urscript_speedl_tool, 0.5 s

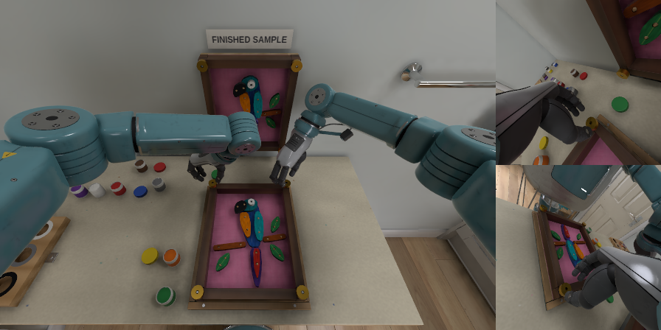R 111 461 360, 0 100 0, -77 0 -64, 32, tips 15 24 124, 24 70 125, 6 70 125. L -109 461 360, 0 100 0, 97 0 -26, 32, tips 15 -23 124, 24 -70 125, 6 -70 125. Base. Head 0 49. Camera 553, 0 75 66, 100 0 0

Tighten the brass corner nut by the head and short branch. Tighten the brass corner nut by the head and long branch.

speedl(in_tool([0.004, -0.004, 0.044, 0.00, 0.00, 0.00]), a=5) # right
rq_move(171) # right
set_thumb([0.000, 0.000, 0.000]) # right
set_index([0.000, 0.000, 0.000]) # right
set_middle([0.000, -0.002, 0.001]) # right
speedl(in_tool([0.003, 0.005, 0.042, 0.00, 0.00, 0.00]), a=5) # left
rq_move(172) # left
set_thumb([0.002, -0.002, 0.000]) # left
set_index([0.000, 0.000, 0.000]) # left
set_middle([0.000, 0.000, 0.000]) # left
set_base([0.000, 0.000, 0.000])
set_head([0.00, 0.00])
